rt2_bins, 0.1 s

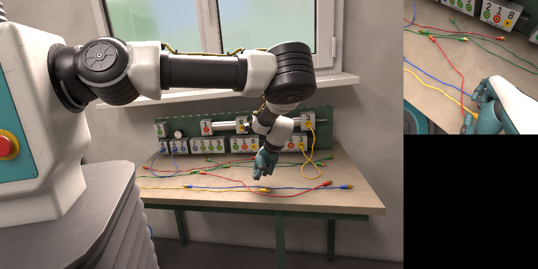R 315 -501 45, -27 46 -85, 91 -15 -38, 15, tips 17 26 106, 17 67 108, 6 43 74, -10 40 66, -21 39 60. Base. Camera -434 -326 478, 96 -1 -29, -6 -99 -14

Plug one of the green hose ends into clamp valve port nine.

0 137 146 128 131 123 126 216 128 128 128 128 128 128 128 128 128 128 128 128 128 128 128 128 128 128
